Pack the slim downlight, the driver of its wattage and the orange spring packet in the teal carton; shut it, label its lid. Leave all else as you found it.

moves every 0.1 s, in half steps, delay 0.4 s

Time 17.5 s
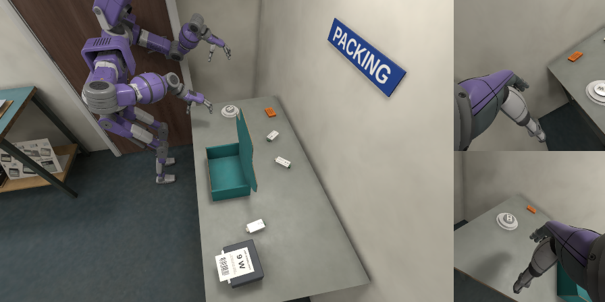C552 R456672461500600500598500518096t515488623i521606624m504606625r487607622e387603400 L483649548500600500402500482096t515512623i521394624m504394625r487393622e415650579

hold
L500498500
R500498500
Re501488504 L500498500e506504499
Re501484506 Le512510498
Re499484506 Le514512498
Re497484509 L500496500e516510498
Re495484509 L500496500e517508503
Re494488511 Le522500523
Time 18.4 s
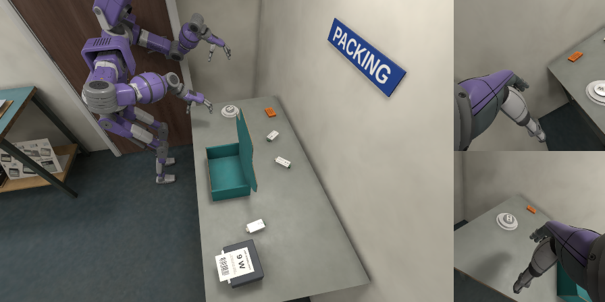C552 R456672461500600500598500518096t515488623i521606624m504606625r487607622e387602400 L483649548500600500402500482096t515512623i521394624m504394625r487393622e415650579

Re492490511 Le523486541
Re490492512 Le522482547
R500496500e488494514 Le518480540
Re486498514 Le517484534
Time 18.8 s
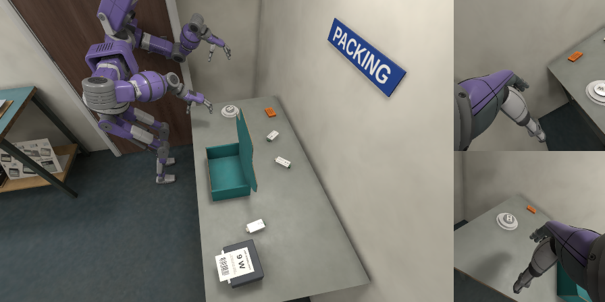C552 R456672461500600500598500518096t515488623i521606624m504606625r487607622e386598402 L483649548500600500402500482096t515512623i521394624m504394625r487393622e420653581

Re484500515 Le515488528
hold
hold
hold
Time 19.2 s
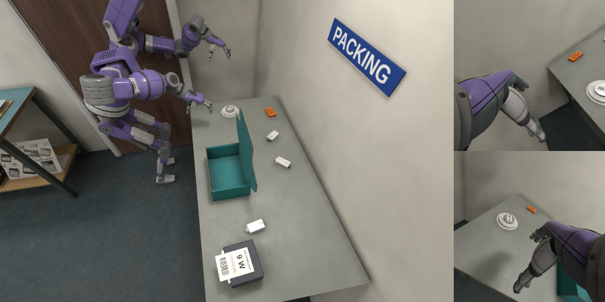C552 R456672461500600500598500518096t515488623i521606624m504606625r487607622e383596405 L483648548500600500402500482096t515512623i521394624m504394625r487393622e423650588

hold
hold
hold
B500498499
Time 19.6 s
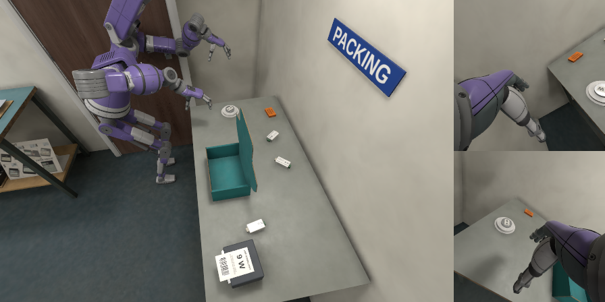C552 R456666461502600500598498518096t515488623i521606624m504606625r487607622e381593406 L483648548500600500402500482096t515512623i521394624m504394625r487393622e423649588

B501494497
B503490495
B504486493
B504483491
B504479490
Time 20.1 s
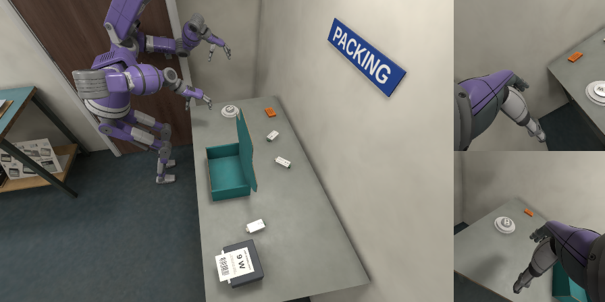C552 R456666460502600500598498518096t515488623i521606624m504606625r487607622e381593404 L483648547500600500402500482096t515512623i521394624m504394625r487393622e424649587

B505476488
B506473487
B507471486
B507469484
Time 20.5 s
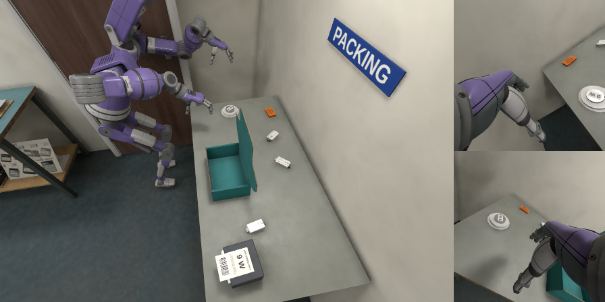C552 R458666450502600500599498515096t515488623i521606624m504606625r487607622e381593396 L487648536500600500401500485096t515512623i521394624m504394625r487393622e429650577

B507467483
B507465483
B508464482
B508464482
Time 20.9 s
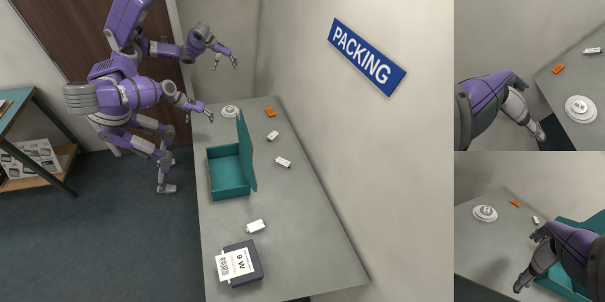C552 R460666434502600500599498512096t515488623i521606624m504606625r487607622e381593386 L492648520500600500401500489096t515512623i521394624m504394625r487393622e434650566

B508463482
B508463481
B508463481
B508464482
